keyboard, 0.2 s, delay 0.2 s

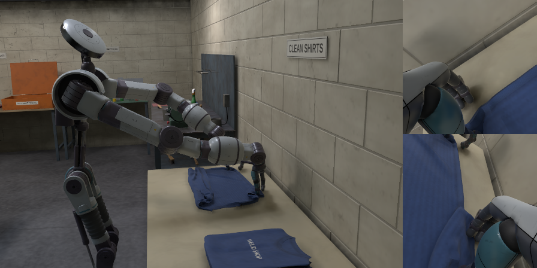R 289 749 1962, 5 99 -11, 30 9 95, 57, tips 22 19 153, 30 96 155, 6 97 154. L 192 753 2382, -3 100 -1, -99 -3 -14, 54, tips 21 -21 153, 30 -95 155, 6 -95 155. Base. Camera 774, -1 22 98, 100 3 0

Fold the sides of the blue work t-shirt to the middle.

R> x16 thumb 0 7 0 index 0 -1 0 middle 0 -8 0 L> x10 thumb 0 -2 0 index 0 1 0 middle 0 1 0
